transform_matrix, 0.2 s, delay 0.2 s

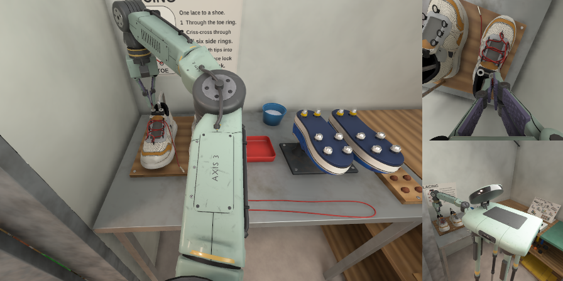R 853 4 192, 0 0 -100, -5 100 0, 3. Base. Head -17 41. Camera 236 -25 517, 72 -22 -66, -29 -96 0
matrix: -0.999 -0.053 0.000 0.853 -0.053 0.999 0.004 0.004 0.000 0.004 -1.000 0.192; gripper: 0.003
base: 0.000 0.000 0.000
head: -0.299 0.722

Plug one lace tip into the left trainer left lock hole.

matrix: -0.999 -0.053 -0.003 0.854 -0.053 0.999 0.004 0.004 0.002 0.004 -1.000 0.180; gripper: 0.000
